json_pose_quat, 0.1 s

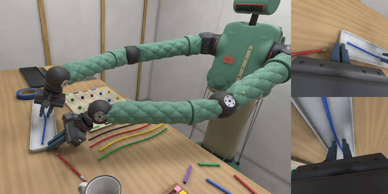R 1083 -475 26, 20 -37 -91, 88 -34 34, 17. L 1140 -261 23, 69 -42 -59, -32 -91 27, 5. Camera 1317 296 481, -69 -58 -42, -67 73 10
{"right": {"position": [1.083, -0.475, 0.026], "rotation": [0.215, 0.819, 0.532, -0.015], "gripper": 0.017}, "left": {"position": [1.140, -0.261, 0.023], "rotation": [0.193, 0.888, -0.090, 0.407], "gripper": 0.005}}

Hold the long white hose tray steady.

{"right": {"position": [1.083, -0.475, 0.027]}, "left": {"rotation": [0.195, 0.888, -0.089, 0.407]}}
